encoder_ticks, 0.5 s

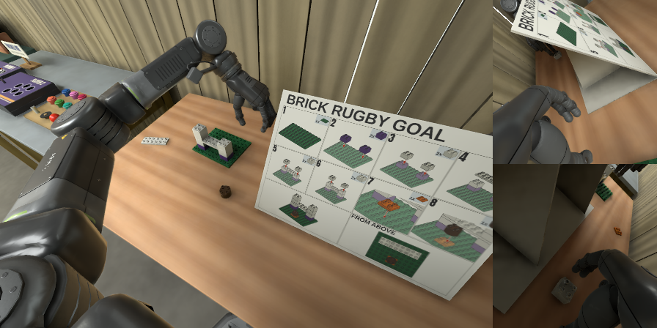R joints 85 31 -66 52 106 -86 -76, 612 -195 49, 0 -1 -100, -8 100 0, 84, tips 15 -3 124, 23 96 126, 6 97 125, -10 40 66, -21 39 60. L joints 88 50 -65 77 112 -85 -60, 549 259 132, 0 0 -100, -7 100 0, 49, tips 15 -15 124, 23 -79 125, 6 -79 125, -10 -40 66, -21 -39 59. Torso joints 183. Base. Camera 150 40 500, 54 35 -76, 46 -88 -8
3010,2396,1298,2644,3250,1070,1180,84,15,-3,124,23,96,126,6,97,125,-10,40,66,-21,39,60,3053,2622,1304,2923,3319,1076,1368,49,15,-15,124,23,-79,125,6,-79,125,-10,-40,66,-21,-39,59,183,0,0,2048

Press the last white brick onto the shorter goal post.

2972,2408,1290,2677,3239,1132,1211,71,15,9,125,23,91,126,6,91,125,-10,40,65,-22,39,59,3052,2622,1304,2922,3319,1077,1368,49,15,-15,124,23,-78,125,6,-79,125,-10,-40,66,-21,-39,59,183,0,0,2048
